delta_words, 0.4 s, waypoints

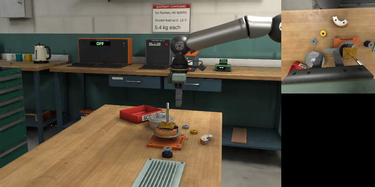R 152 273 1133, 0 100 0, -21 0 -98, 34. Camera 406, 0 21 98, 100 0 0

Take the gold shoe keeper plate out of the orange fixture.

R left 43 up 50 near 76 cw 3
